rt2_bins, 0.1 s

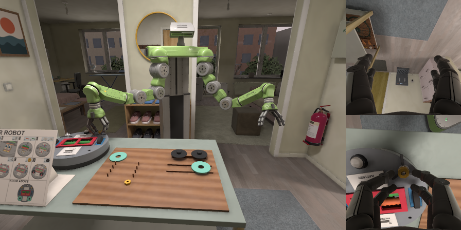R 282 -649 98, 0 0 -100, 36 93 0, 35, tips 18 -25 146, 18 26 146, -18 24 146, -18 -24 146. L 550 454 73, 41 -14 -90, 32 95 0, 126, tips 18 74 147, 18 -74 147, -18 -74 147, -18 74 147. Base. Camera 1327 -557 506, -89 33 -31, 35 94 -1

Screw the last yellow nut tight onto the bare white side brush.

0 128 128 135 128 128 128 183 128 128 128 128 128 128 128 128 128 128 128 128 128 128 128 128 128 128 0 128 128 128 128 128 128 128 128 128 128 128 128 128 128 128
